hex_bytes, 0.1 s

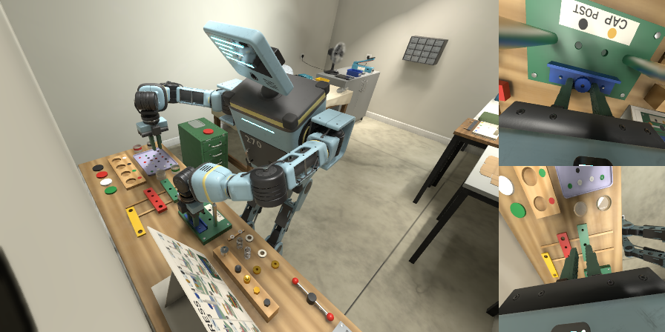R -378 541 885, 0 100 2, 75 -1 66, 15. L -187 719 633, 1 100 1, 67 0 -74, 33. Base. Camera 761, 3 58 82, 100 -5 0

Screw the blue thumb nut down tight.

800800800800800800DD18028088018027FE5D6B32800800800
